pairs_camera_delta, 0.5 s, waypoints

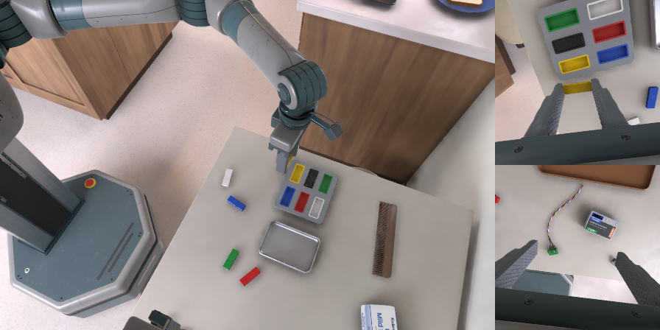R -145 322 546, 1 49 87, -40 80 -45, 128. L 94 -13 857, -1 49 87, -50 75 -42, 45. Camera 791, -1 -49 -87

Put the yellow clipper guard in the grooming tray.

R: position x=+0 y=+0 z=+0 rotation rx=+0.0 ry=+0.1 rz=+0.0 | L: position x=+29 y=+22 z=+4 rotation rx=+0.1 ry=-2.4 rz=-6.3 grip=-10
